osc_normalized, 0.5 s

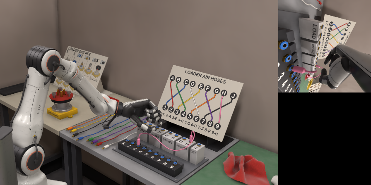R 509 -424 142, -32 -87 -39, 92 -38 10, 7, tips 24 46 155, 25 88 157, 9 61 104, -14 57 90, -31 56 81. Base. Camera -938 -658 890, 91 21 -36, 23 -97 2

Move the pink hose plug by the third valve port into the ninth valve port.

[-0.118, 0.563, -0.231, 0.035, 0.114, 0.101, 0.89, 0.000, 0.000, 0.000, 0.000, 0.000, 0.000, -0.001, 0.010, 0.006, 0.000, -0.001, 0.022, 0.005, 0.000, 0.011, 0.000, 0.000, 0.000]
